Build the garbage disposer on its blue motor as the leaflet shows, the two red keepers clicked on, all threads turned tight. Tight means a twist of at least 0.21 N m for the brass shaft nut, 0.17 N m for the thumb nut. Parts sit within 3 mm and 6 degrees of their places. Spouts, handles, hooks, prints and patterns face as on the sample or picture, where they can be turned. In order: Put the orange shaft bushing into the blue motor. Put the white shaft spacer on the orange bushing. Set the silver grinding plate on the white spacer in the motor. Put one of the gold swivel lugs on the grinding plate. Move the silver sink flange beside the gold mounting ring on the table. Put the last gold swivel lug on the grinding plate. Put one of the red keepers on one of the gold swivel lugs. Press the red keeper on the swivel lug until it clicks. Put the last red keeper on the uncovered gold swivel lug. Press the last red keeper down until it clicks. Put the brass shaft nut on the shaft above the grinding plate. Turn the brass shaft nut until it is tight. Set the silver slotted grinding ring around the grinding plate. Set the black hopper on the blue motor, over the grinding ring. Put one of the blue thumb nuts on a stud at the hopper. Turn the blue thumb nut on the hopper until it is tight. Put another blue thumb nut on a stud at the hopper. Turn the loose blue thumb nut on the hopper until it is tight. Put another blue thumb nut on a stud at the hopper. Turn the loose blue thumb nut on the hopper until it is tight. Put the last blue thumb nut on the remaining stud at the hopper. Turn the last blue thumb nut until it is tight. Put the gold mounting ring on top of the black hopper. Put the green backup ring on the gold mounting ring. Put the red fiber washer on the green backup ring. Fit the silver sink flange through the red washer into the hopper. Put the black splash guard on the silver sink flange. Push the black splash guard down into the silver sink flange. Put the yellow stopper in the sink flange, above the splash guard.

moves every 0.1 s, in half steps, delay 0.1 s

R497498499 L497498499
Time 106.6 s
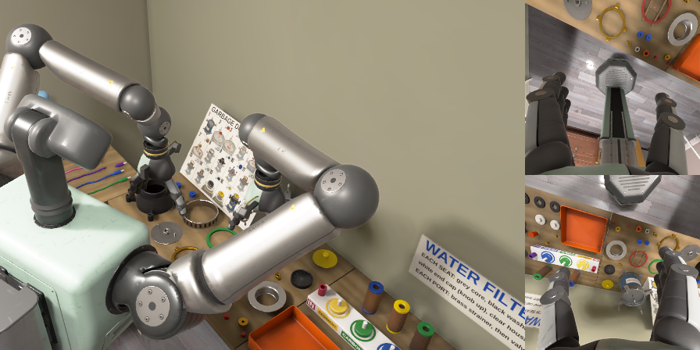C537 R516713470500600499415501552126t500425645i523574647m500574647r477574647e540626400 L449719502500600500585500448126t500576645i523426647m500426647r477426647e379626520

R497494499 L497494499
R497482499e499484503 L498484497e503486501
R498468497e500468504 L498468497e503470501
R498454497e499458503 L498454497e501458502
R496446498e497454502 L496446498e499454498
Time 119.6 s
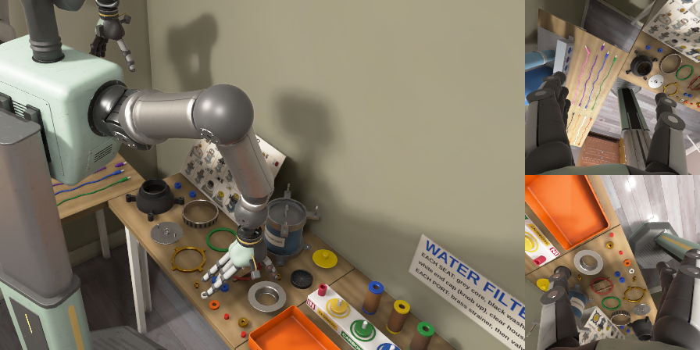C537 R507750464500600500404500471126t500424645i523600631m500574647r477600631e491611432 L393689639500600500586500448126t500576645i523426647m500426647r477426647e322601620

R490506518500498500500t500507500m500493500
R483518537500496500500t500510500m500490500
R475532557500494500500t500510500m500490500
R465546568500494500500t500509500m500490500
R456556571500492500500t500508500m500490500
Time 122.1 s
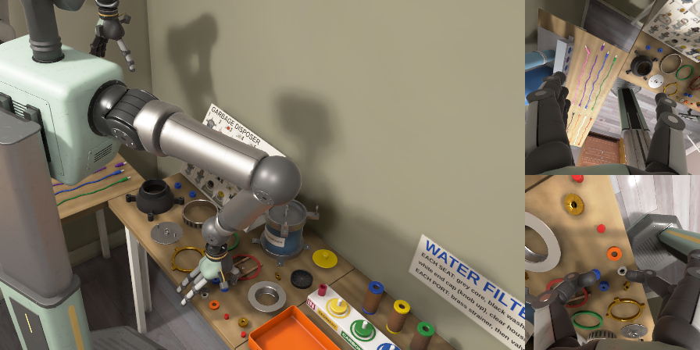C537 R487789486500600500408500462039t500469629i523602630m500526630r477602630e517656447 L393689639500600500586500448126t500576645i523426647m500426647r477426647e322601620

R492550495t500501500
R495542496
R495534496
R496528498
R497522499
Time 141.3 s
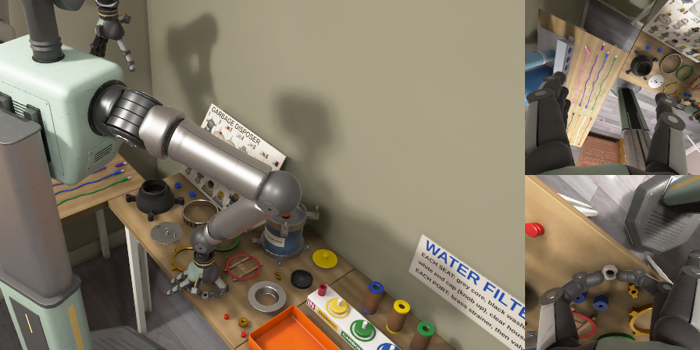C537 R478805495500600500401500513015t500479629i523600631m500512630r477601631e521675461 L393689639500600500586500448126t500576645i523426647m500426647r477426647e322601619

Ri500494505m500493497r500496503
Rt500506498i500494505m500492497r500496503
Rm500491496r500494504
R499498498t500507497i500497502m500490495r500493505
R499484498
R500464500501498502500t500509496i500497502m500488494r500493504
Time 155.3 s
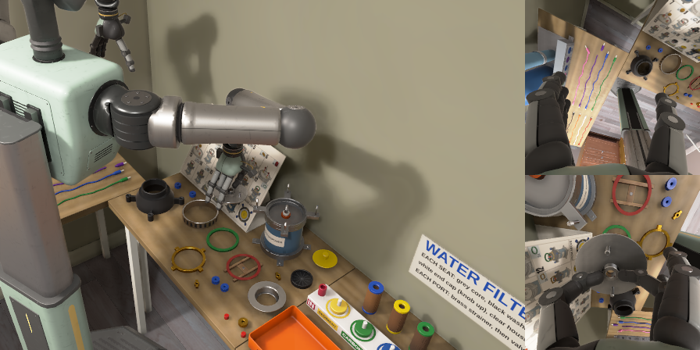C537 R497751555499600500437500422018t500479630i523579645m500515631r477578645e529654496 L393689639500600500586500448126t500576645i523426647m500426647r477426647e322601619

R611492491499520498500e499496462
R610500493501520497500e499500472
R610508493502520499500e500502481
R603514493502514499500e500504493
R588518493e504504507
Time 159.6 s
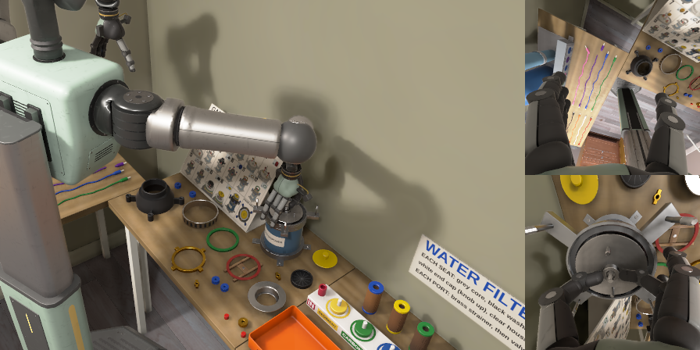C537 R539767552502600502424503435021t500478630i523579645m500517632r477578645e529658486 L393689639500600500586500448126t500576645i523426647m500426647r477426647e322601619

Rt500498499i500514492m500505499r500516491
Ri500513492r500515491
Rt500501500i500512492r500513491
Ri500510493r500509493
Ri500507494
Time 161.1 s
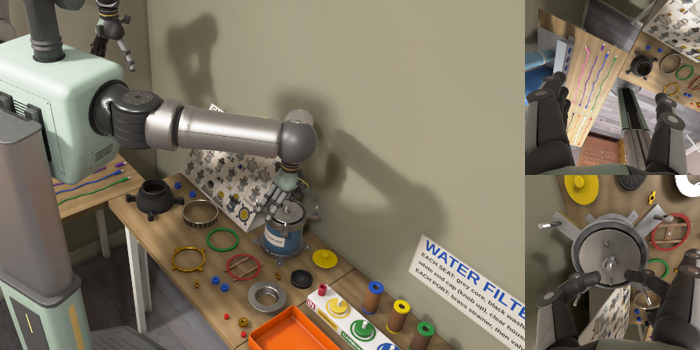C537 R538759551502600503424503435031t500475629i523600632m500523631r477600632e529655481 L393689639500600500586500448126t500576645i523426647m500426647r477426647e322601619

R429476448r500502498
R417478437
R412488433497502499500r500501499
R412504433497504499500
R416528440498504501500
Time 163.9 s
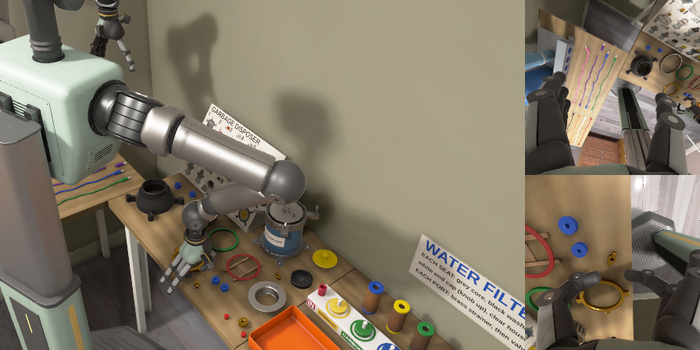C537 R472793505500600500420500440031t500475629i523602629m500523631r477602630e524674469 L393689639500600500586500448126t500576645i523426647m500426647r477426647e322601620

R499524498m500498499
R499528498502498499500t500504499i500498502m500494498r500499500
R497528499t500500499i500501500m500499500r500501499
R497526499t500503499i500498502m500496499r500501499
R497524499t500500501i500501500m500501501
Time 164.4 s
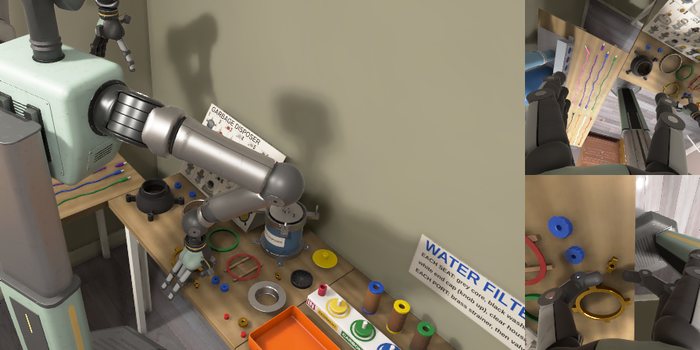C537 R472800505500600500421500439025t500477628i523603629m500520630r477599632e523677472 L393689639500600500586500448126t500576645i523426647m500426647r477426647e322601620

R499522498t500500501r500504496
R498520497
R499510498
hold
hold
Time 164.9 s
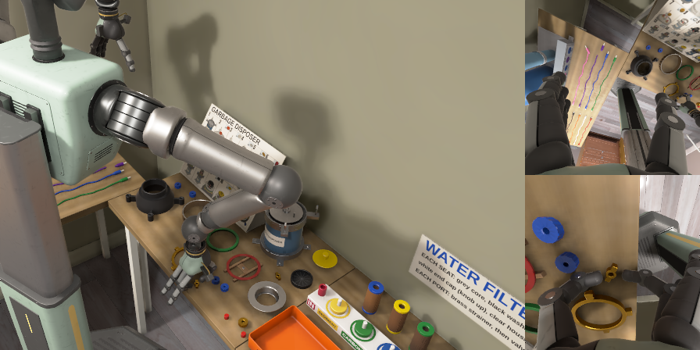C537 R472805505500600500421500439025t500477629i523602629m500520630r477599632e523681474 L393689639500600500586500448126t500576645i523426647m500426647r477426647e322601619

hold
Rt500504500m500497501r500503497
Rt500505500m500495501
Rt500505500m500495500
Rt500504500m500494500
Rt500503500m500494500
Rt500503500m500495500
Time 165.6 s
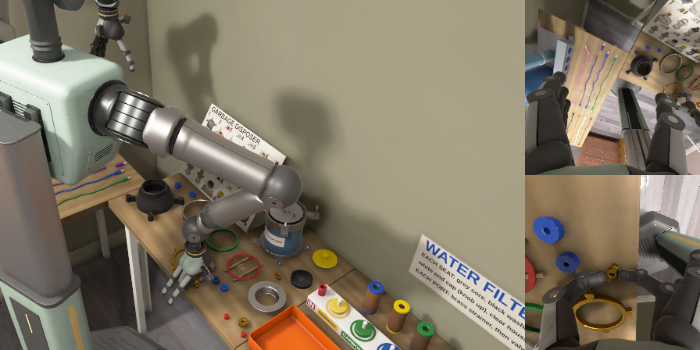C537 R472805505500600500421500439015t500482629i523602629m500515631r477599633e523681474 L393689639500600500586500448126t500576645i523426647m500426647r477426647e322601619

Rt500504499m500494499
Rt500501499m500497499
Rt500501498i500499501m500496497r500503497
Rt500502498i500496504m500495497r500501499
Rt500503498i500495505m500494497r500499500
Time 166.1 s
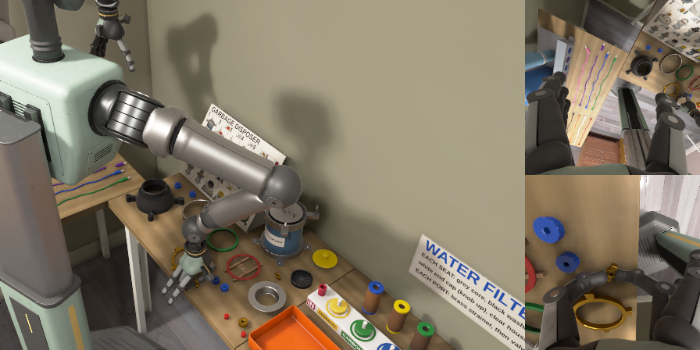C537 R472805505500600500421500439009t500484629i523602629m500510630r477598633e523681474 L393689639500600500586500448126t500576645i523426647m500426647r477426647e322601620

Ri500494505m500495498
Ri500497503r500500499
Ri500498502r500502499
Ri500498502
R499492498i500499501
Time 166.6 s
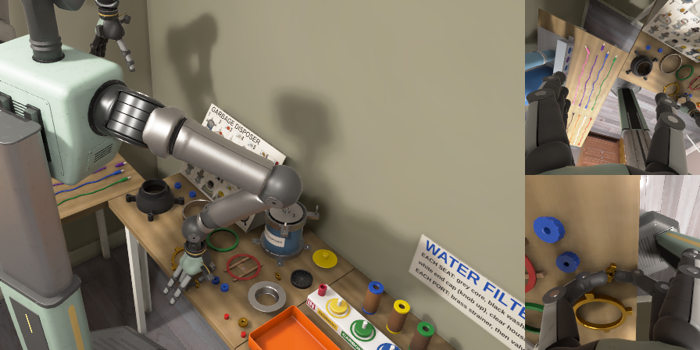C537 R472805505500600500421500439008t500484629i523597634m500510630r477594636e523681474 L393689639500600500586500448126t500576645i523426647m500426647r477426647e322601620

R499476498
R501452502500498500500t500504499m500494498r500499500
R510428508500494500500t500505498i500499501m500494497r500498502
R524416518500490500500i500498502m500493496r500496503
R541416531500488500500t500506497i500497502m500491495r500493504
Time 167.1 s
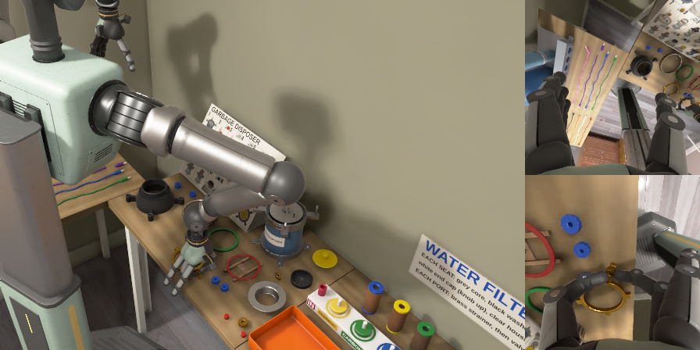C537 R474793506500600500423500437008t500484629i523596635m500510631r477595636e523675469 L393689639500600500586500448126t500576645i523426647m500426647r477426647e322601620

R554420539500486500500t500507497i500497502m500490495r500495503
R565426541499486498500t500507496i500498501m500489494r500495503
R571434544499486498500i500499500r500493504
R574442548499486498500
R571452554500486500500i500502499r500494503
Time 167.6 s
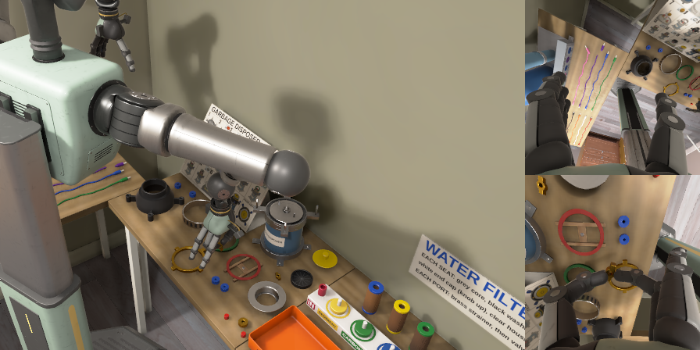C537 R490773517500600501432501427008t500485629i523587642m500510631r477585641e524663463 L393689639500600500586500448126t500576645i523426647m500426647r477426647e322601619

R572458563500486500500r500495502
R572464568500486500500e514486543
R572468570499488498500r500496502e515492552
R573470572499488498500e514496555
R570474572500486500500e512496556
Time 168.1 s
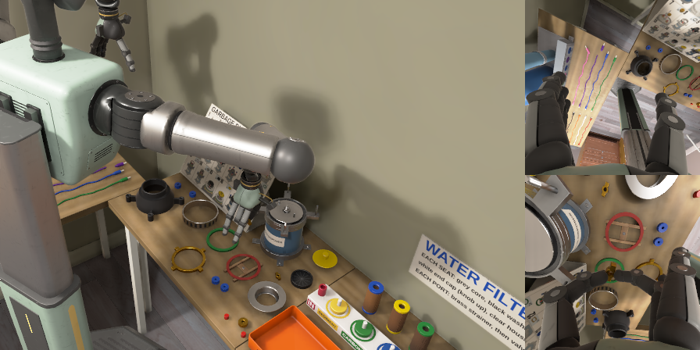C537 R510763535500600500441500419008t500485629i523589640m500510631r477579645e526659470 L393689639500600500586500448126t500576645i523426647m500426647r477426647e322601620

R570474572502486499500
R570478572502486499500
R564482566499488498500
R556488557499490498500
R539498542502492499500
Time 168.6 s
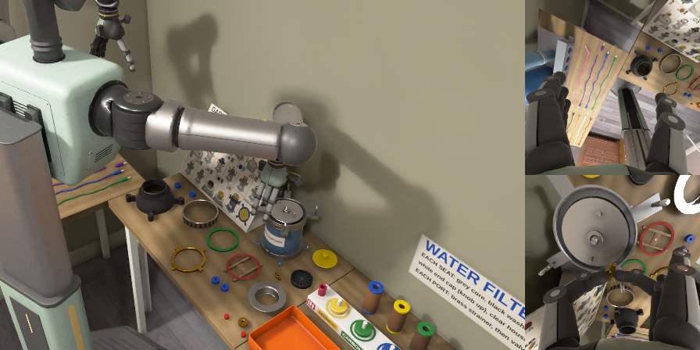C537 R531758556500600500452500412008t500484629i523589640m500510631r477577645e529658488 L393689639500600500586500448126t500576645i523426647m500426647r477426647e322601619

R521508522
R506510506
R500504500
hold
R497498499
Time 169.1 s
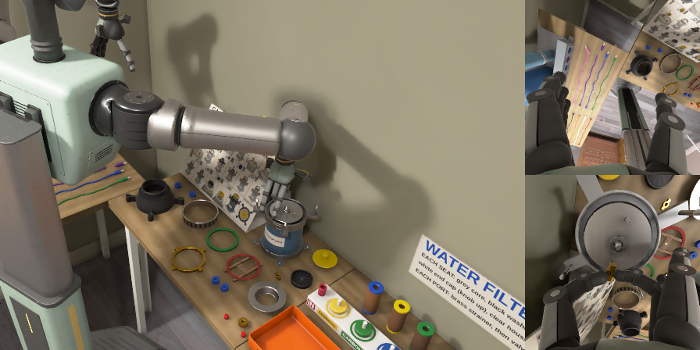C537 R534760559500600500454500411008t500484629i523589640m500510631r477577645e529659491 L393689639500600500586500448126t500576645i523426647m500426647r477426647e322601619

hold
hold
hold
R496500498
R497504499501502497500
R497506499
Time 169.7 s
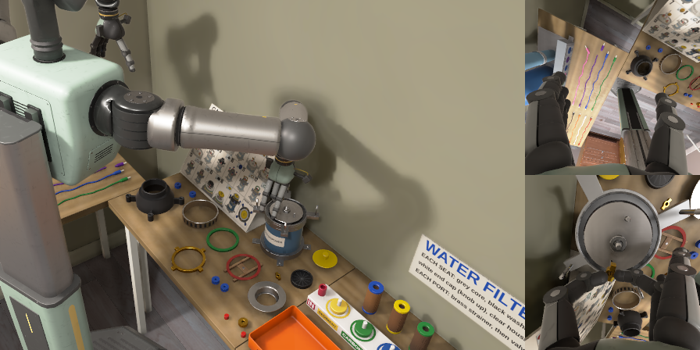C537 R534760559500600501454501411008t500484629i523589640m500510631r477577645e529659491 L393689639500600500586500448126t500576645i523426647m500426647r477426647e322601619

R497508499501502497500
R497508499
R496508498
R497508499502500499500
R497508499
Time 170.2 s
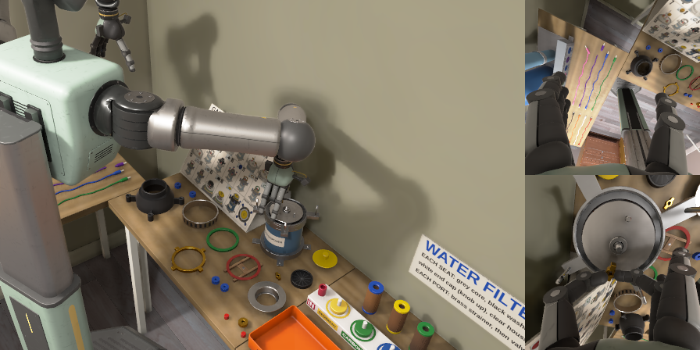C537 R534763559502600501452502412008t500484629i523589640m500510631r477577645e529660491 L393689639500600500586500448126t500576645i523426647m500426647r477426647e322601619

R499506498
R499506498
R497508499
R497508499
R497508499
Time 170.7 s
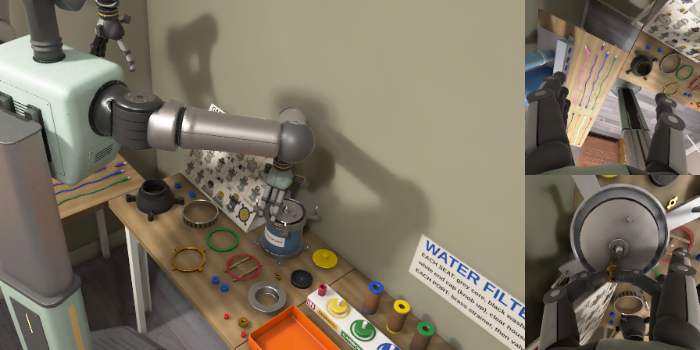C537 R534765559502600501453502412008t500485629i523589640m500510631r477577645e529661492 L393689639500600500586500448126t500576645i523426647m500426647r477426647e322601619

R499508498
R498506497
hold
hold
hold
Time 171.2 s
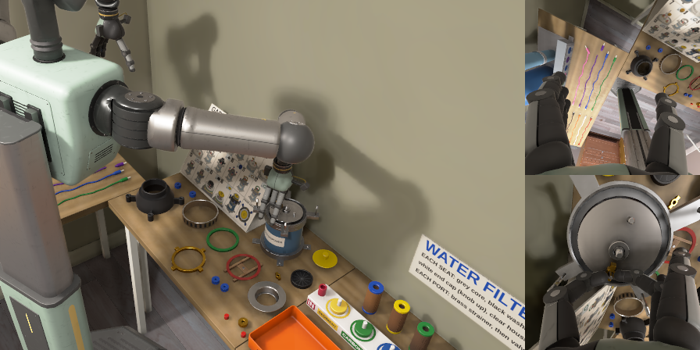C537 R534767559502600501453502412008t500484629i523589640m500510631r477577645e529662492 L393689639500600500586500448126t500576645i523426647m500426647r477426647e322601619

Rt500504498m500494497
Rt500501500m500499500
Rt500499500m500501500
hold
Rt500498500m500502500
Rt500498500m500502500
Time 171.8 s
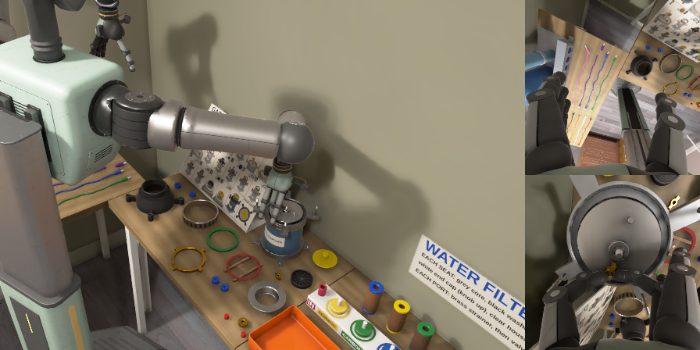C537 R534767559502600501453502412009t500484629i523589640m500510631r477577645e529662492 L393689639500600500586500448126t500576645i523426647m500426647r477426647e322601619

Rt500494500i500501499m500506500r500502499
Ri500507495m500507500r500513493
Rt500497500i500506496r500514492
Rt500500499i500511491r500514492
Rr500513491
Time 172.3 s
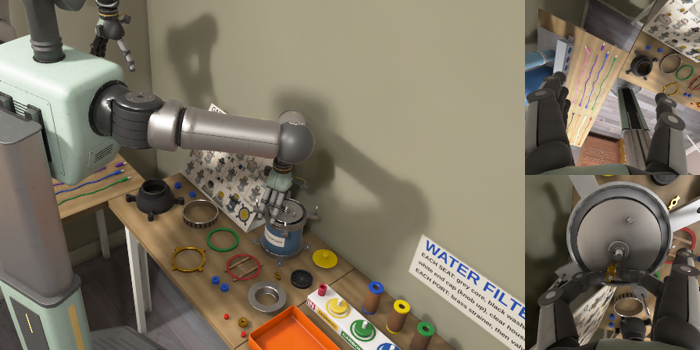C537 R534767559502600501453502412021t500479629i523593637m500517631r477588639e529662492 L393689639500600500586500448126t500576645i523426647m500426647r477426647e322601619

Rt500501500i500507494r500511492
Ri500505496r500508493
Ri500504497r500505496
hold
hold
R497486499
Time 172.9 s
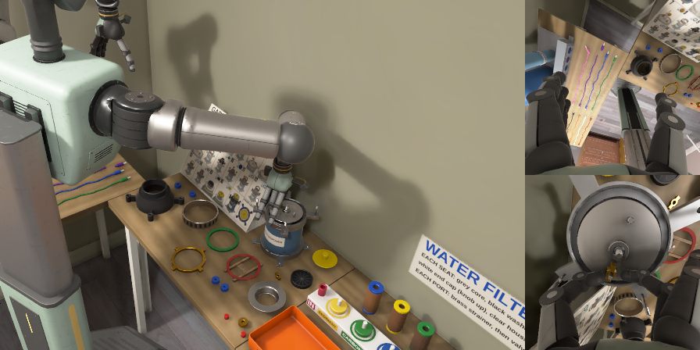C537 R534767559502600501453502412021t500480629i523603629m500518631r477603629e529662492 L393689639500600500586500448126t500576645i523426647m500426647r477426647e322601619

R497474499
R497460499
R497454499e502478499
R499458498
R499470498
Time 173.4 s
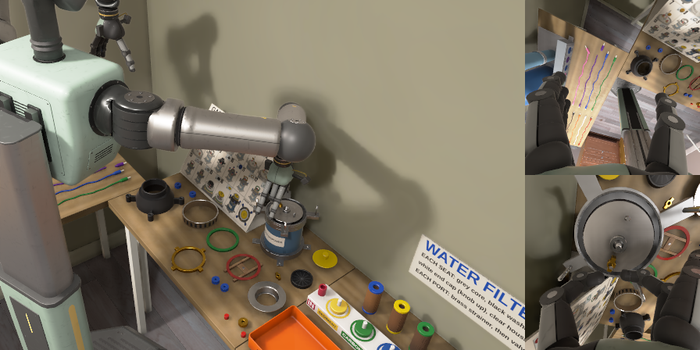C537 R534760559502600502453503412021t500480629i523603629m500518631r477603629e529659490 L393689639500600500586500448126t500576645i523426647m500426647r477426647e322601619

R496484498
hold
hold
hold
R497498502 B500500499
R498498508500498500500 B499501497
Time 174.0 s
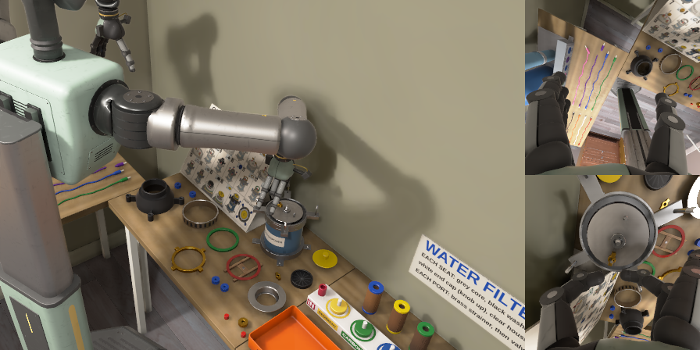C537 R534756559502600501452502412021t500480629i523603629m500518631r477603629e529657490 L393689639500600500586500448126t500576645i523426647m500426647r477426647e322601619

R498498518 B498502493
R495498525500496500500 B497503489
R495498532500494500500 B496503485
R496498538500492500500 B496504483
R497498543500492500500 B495504480
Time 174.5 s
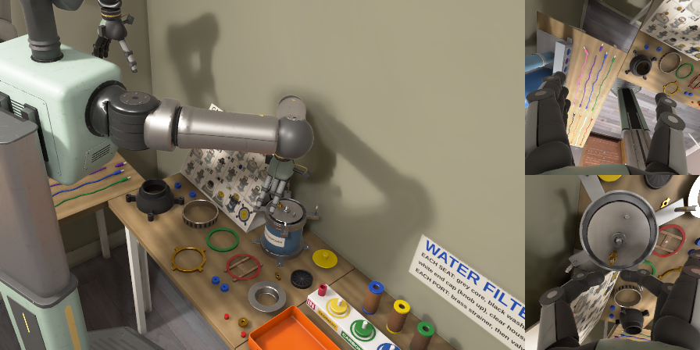C537 R533756560502600501452502412021t500480629i523603629m500518631r477603629e527658490 L395689638500600500584500446126t500576645i523426647m500426647r477426647e324601621

R496498545500492500500 B495505479
R495498548502492499500 B494505478
R494496549502492499500 B494505479
R494496547500492500500 B495504479
R494498542500492500500 B495504480
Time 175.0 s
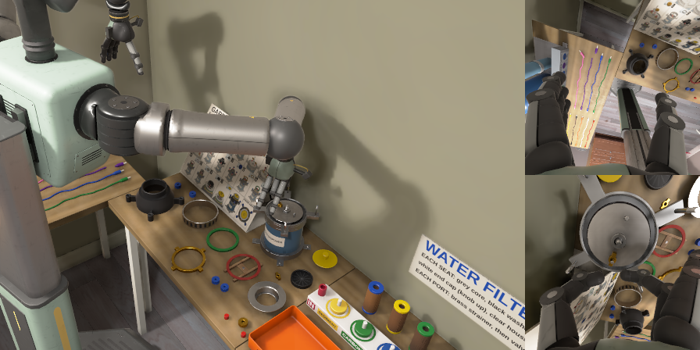C537 R534756559502600501452502412021t500480629i523603629m500518631r477603629e522658490 L402689636500600500579500439126t500576645i523426647m500426647r477426647e329601624

R495500537500494500500 B496504483
R496498531500494500500 B496504486
R498496523 B497503489
R498498516501498497500 B498502492
hold
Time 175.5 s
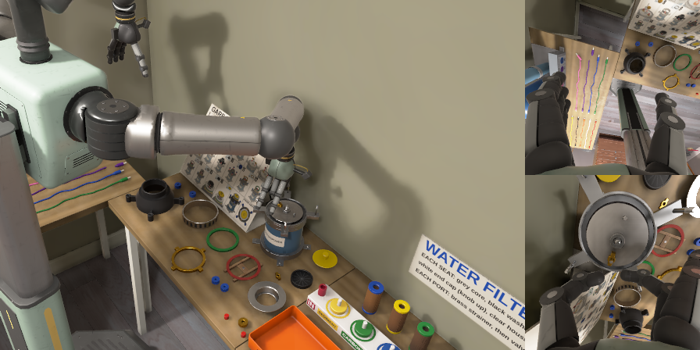C537 R534756559501600501452502412021t500480629i523603629m500518631r477603629e517659491 L407689634500600500576500435126t500576645i523426647m500426647r477426647e333601626

R498498501500498500500
hold
hold
hold
hold
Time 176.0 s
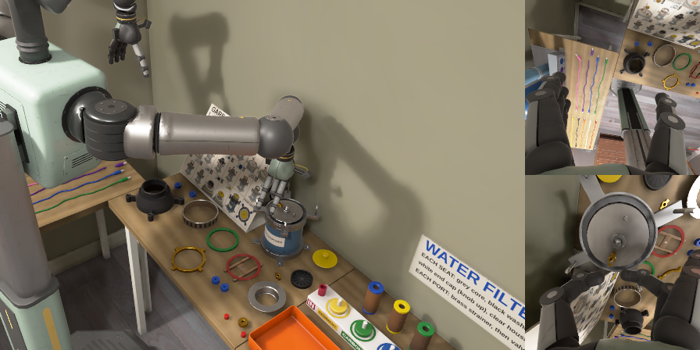C537 R534756559502600501453502412021t500480629i523603629m500518631r477603629e516659491 L407689634500600500575500434126t500576645i523426647m500426647r477426647e334601626

hold
L497502499
Re499506506 L499510498e506512501
Re500510504 L499516498e506518501
R497496499e501514502 L497520499e504524500
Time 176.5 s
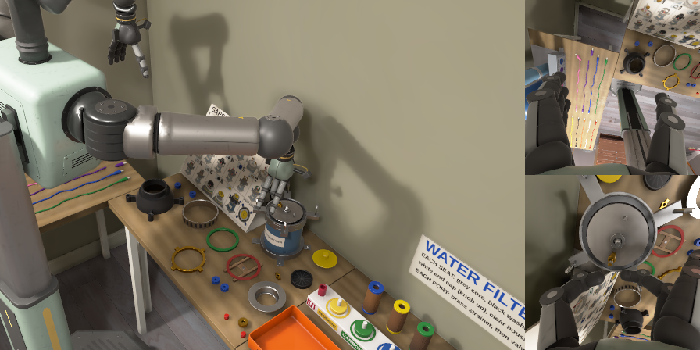C537 R534756559502600501453502412021t500480629i523603629m500518631r477603629e516659491 L407690633500600500575500434126t500576645i523426647m500426647r477426647e334602627

R497494499e501516502 L497524499e504528500
Re501520502 L496530498e506534501
Re501520502 L498534497e506536501
Re499522503 L498538497e506540501
Re499524503 L497540499e506540501
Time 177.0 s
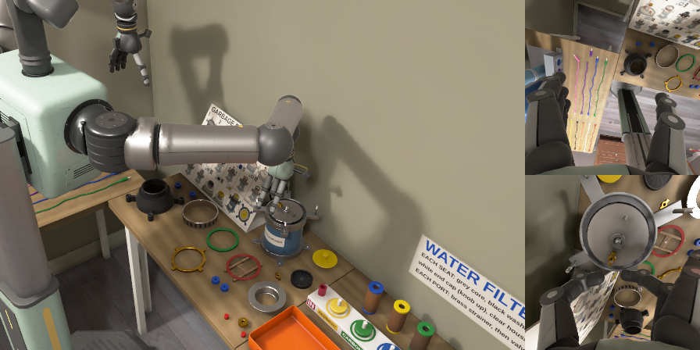C537 R534756559502600501453502412021t500480629i523603629m500518631r477603629e517664490 L407698633500600500575500434126t500576645i523426647m500426647r477426647e334610627

Re499522503 L497540499e506540501
Re499522503 L497540499e506542501
R498498497e499524503 L499540498e506542501
Re499522503 L499538498e506542501
Re499516506 L498536497e504540500
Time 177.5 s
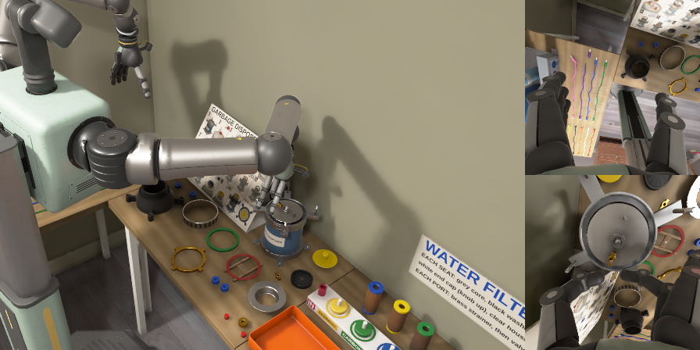C537 R534756559502600501452502412021t500480629i523603629m500518631r477603629e517671488 L407711634500600500575500434126t500576645i523426647m500426647r477426647e334623627

Re497510507 L496532498e504538500
Re497506507 L497528499e504530500
R497498499e497504507 L497524499e506526501
Re497502507 L497520499e506520501
L499512498e506514501
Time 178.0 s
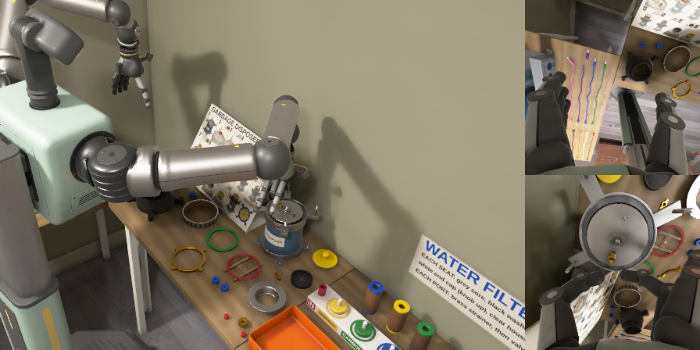C537 R534756559502600501452502412021t500480629i523603629m500518631r477603629e516672488 L407718633500600500575500434126t500576645i523426647m500426647r477426647e334630626

L499506498
hold
hold
hold
R499492484e499488491
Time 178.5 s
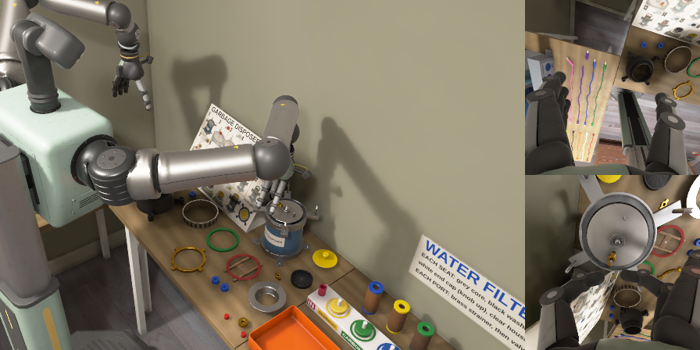C537 R534756559502600501452502412021t500480629i523603629m500518631r477603629e516672488 L407720633500600500575500434126t500576645i523426647m500426647r477426647e334632626

R499482465e499476472
R505476437500502500500e497464447
R512478416500506500500e494464432
R523486402498510501500e490466426
R528498396498510501500e488476427
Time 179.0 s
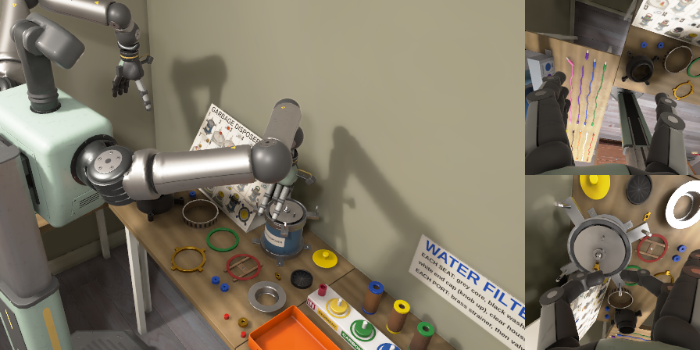C537 R536752544502600501450502414021t500480629i523603629m500518631r477603629e515666477 L407720633500600500575500434126t500576645i523426647m500426647r477426647e334632626

R533518403498510501500e491498434
R531540408498510501500e493520438
R513558413498510501500e494540435
R490568421500510500500
R467566424500510500500
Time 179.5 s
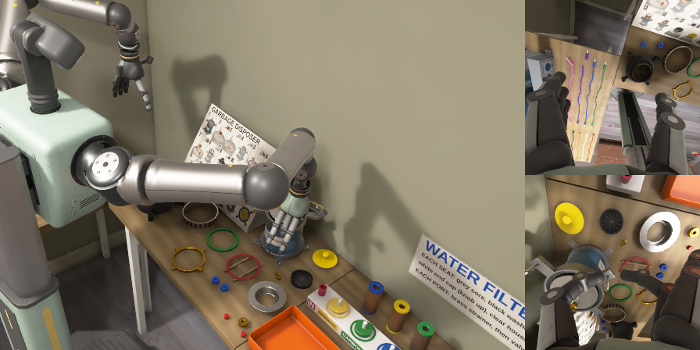C537 R542761520501600500442500419021t500480629i523603629m500518631r477603629e513668457 L408720634500600500575500434126t500576645i523426647m500426647r477426647e334632626

R453560421498510501500
R447552422498510501500
R446550423498510501500
R449550428500510500500
R457548437500508500500 L497500499
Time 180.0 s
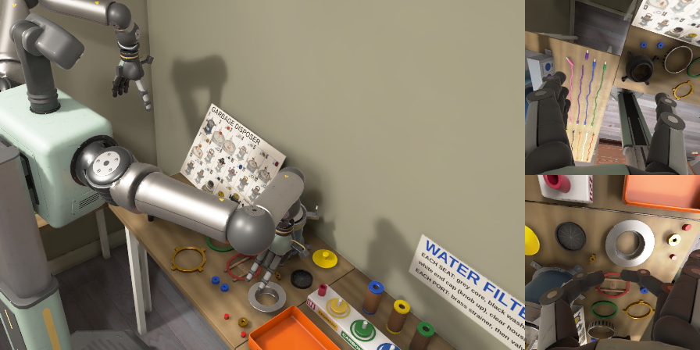C537 R530777499500600499434499424021t500480629i523603629m500518631r477603629e506680437 L407720633500600500575500434126t500576645i523426647m500426647r477426647e334632626

R471542459498506501500
R486532483
R494518494
hold
hold
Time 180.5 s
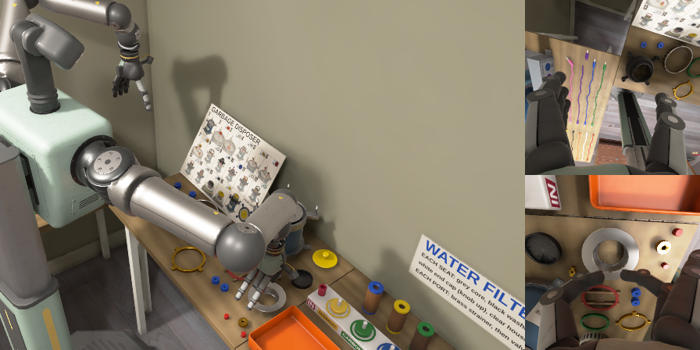C537 R525786491499600499432498427021t500480629i523603629m500518631r477603629e502685429 L408720633500600500575500434126t500576645i523426647m500426647r477426647e334632627

hold
hold
hold
Rt500498502i500498501m500502502r500499501
Rt500487511i500492506m500514510r500492506
Rt500468518i500484511m500534517r500486510
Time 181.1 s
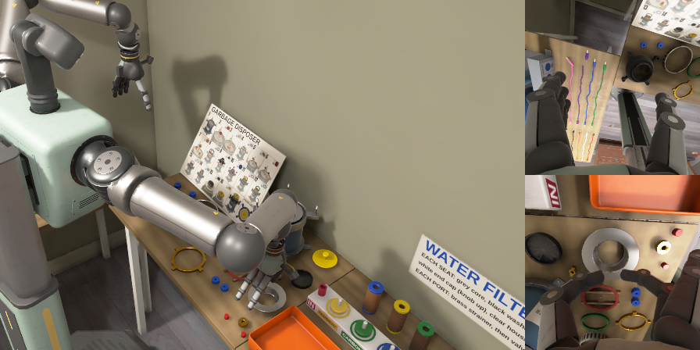C537 R525786491499600499432499427022t500479630i523601630m500519632r477602630e501685429 L408720633500600500575500434126t500576645i523426647m500426647r477426647e334632626

Rt500454515i500477514m500543514r500480513
Rt500459507i500479512m500538506r500479512
Rt500472499r500484508
Rt500485497i500493503m500512498
Rm500507498
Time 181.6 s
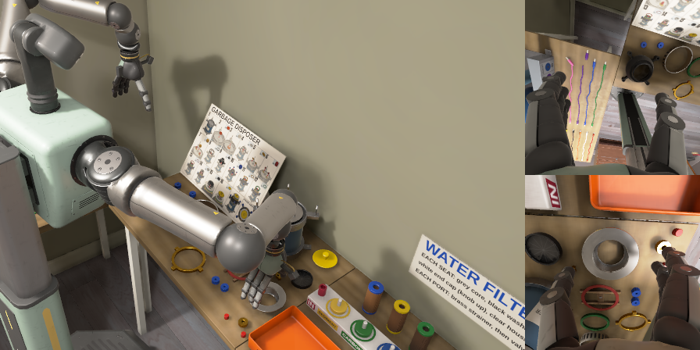C537 R525786491499600499432499427121t500430647i523576646m500568648r477576646e501685429 L407720633500600500575500434126t500576645i523426647m500426647r477426647e334632626

hold
R497508499t500499499i500499500m500501499
R497526502t500504501i500497501m500498501r500497501
R497538502502502499500t500501500i500498500m500499500r500498500
R498542504t500502501i500498501m500499501r500498501
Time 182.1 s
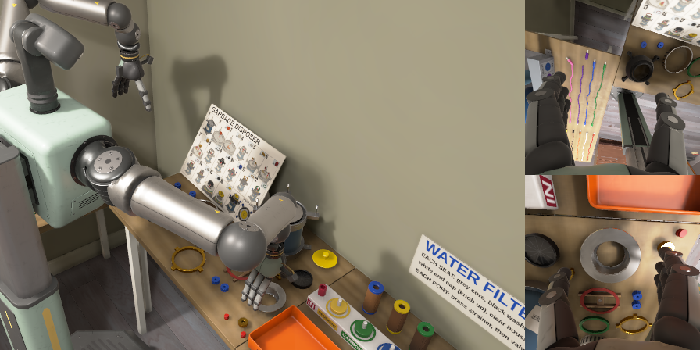C537 R525790491499600499432499427126t500427646i523573647m500572647r477573647e502685430 L407720633500600500575500434126t500576645i523426647m500426647r477426647e334632627

R497540502t500505502i500497501m500497501r500497501
R496532500t500500499i500500499m500500499r500499500e510508515
R497520499i500500499m500500499e505508511
R497508499r500501499e502504506
Rt500498499i500501500e500498504
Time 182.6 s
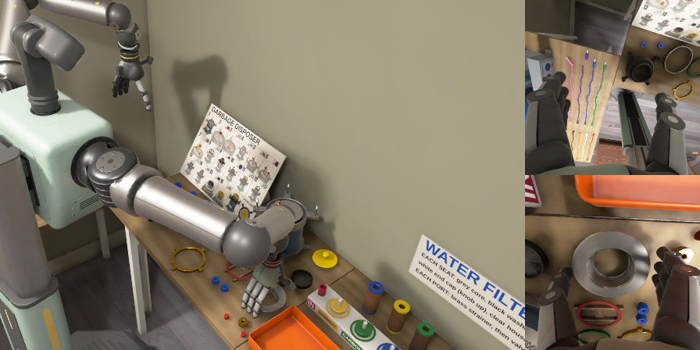C537 R525799492499600499431499427125t500428645i523571647m500571647r477571647e504686433 L408720633500600500575500434126t500576645i523426647m500426647r477426647e334633626

hold
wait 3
Rt500502500i500498500m500498500r500498500
Rt500506500i500495500m500494500r500495500
Rt500509500i500492500m500491500r500492500
Rt500511500i500490500m500490500r500490500
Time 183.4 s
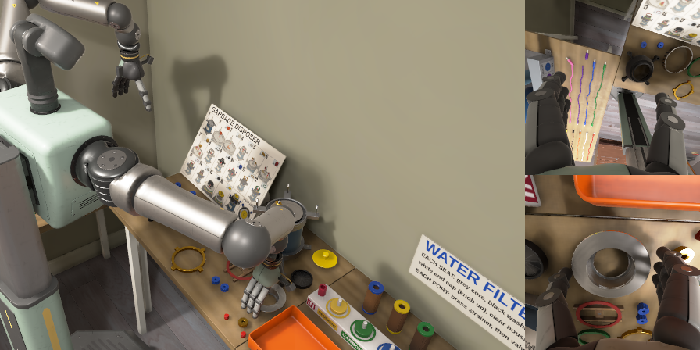C537 R525799492499600500431499427121t500429645i523569647m500569647r477569647e504686433 L407720633500600500575500434126t500576645i523426647m500426647r477426647e334632626

Rt500509500i500489500m500490500r500489500
Rt500496500i500489500m500489500r500489500
Rt500498501i500501500m500498501r500501500
Rt500507502i500501500m500497501r500501500
Rt500517503i500498501m500498501r500498501
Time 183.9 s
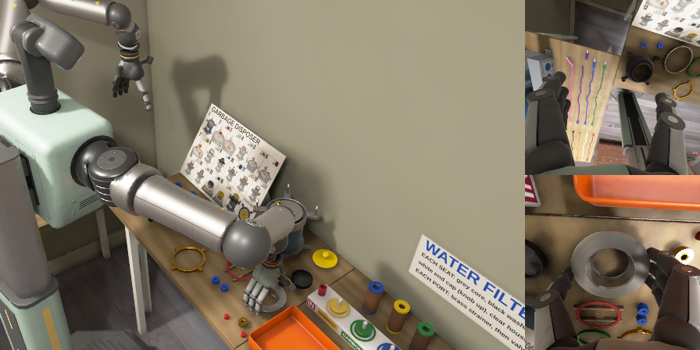C537 R525799492499600500431499427108t500432645i523555647m500558646r477556647e504686433 L408720633500600500575500434126t500576645i523426647m500426647r477426647e334632626

Rt500518503i500495501m500495501r500494501
Rt500517502i500492501m500488501r500491501
Rt500516501m500486501r500490501
Ri500492500
hold
hold
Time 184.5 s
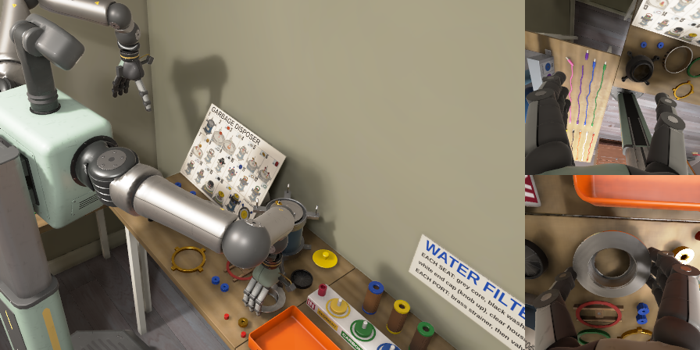C537 R525799492499600500431499427105t500437646i523555647m500560646r477557647e504686433 L408720633500600500575500434126t500576645i523426647m500426647r477426647e334632626

hold
hold
R498496501
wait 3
R497480499
R494466502
R482464512
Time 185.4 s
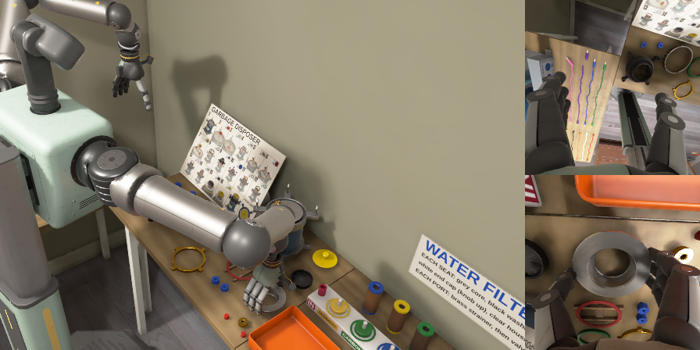C537 R525798492499600500431499427105t500437645i523555647m500559646r477556647e504686433 L408720633500600500575500434126t500576645i523426647m500426647r477426647e334632626

R465470523
R443474541
R426474555
R412476564e527498549 Le504500502
R411478565498498501500
